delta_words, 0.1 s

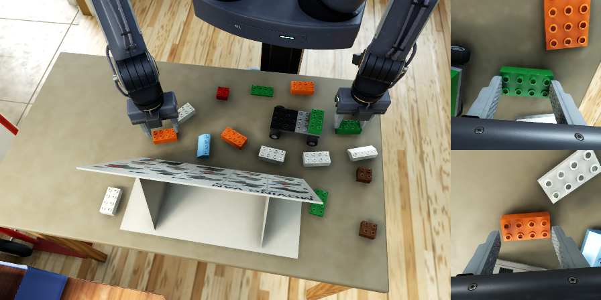R -204 727 448, 0 100 0, 99 0 16, 62. L 285 742 461, 0 100 0, 100 0 -4, 57. Base. Camera 773, -5 88 47, 100 5 0

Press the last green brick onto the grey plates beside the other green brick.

R right 0 L up 15 ccw 1 close 11 B500500500
